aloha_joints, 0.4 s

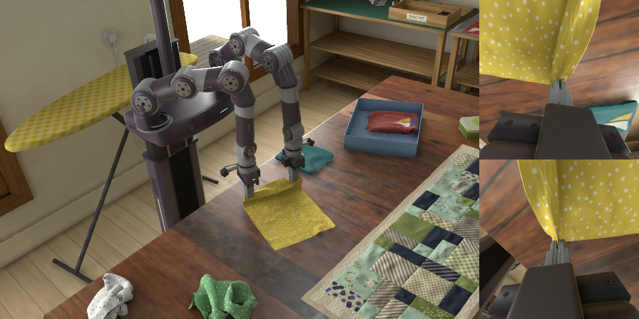R joints -32 70 1 113 -51 -4 15, 331 -8 70, -5 3 -100, 93 -38 -5, 3. L joints -3 51 35 86 -6 9 -103, 405 172 74, -4 2 -100, -93 37 4, 3. Torso joints 867. Base. Camera 1366 -1011 1214, -60 57 -56, 72 69 -9
[-0.060, 0.898, 0.619, 1.504, -0.098, 0.159, -1.796, 0.03, -0.557, 1.216, 0.012, 1.975, -0.895, -0.064, 0.265, 0.03, 0.867, 0.000, 0.000, 0.000]

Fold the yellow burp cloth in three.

[-0.108, 1.030, 0.495, 1.317, -0.074, 0.405, -1.775, 0.06, -0.402, 1.314, -0.122, 1.859, -2.591, -0.226, 1.815, 0.06, 0.864, 0.000, 0.000, 0.000]
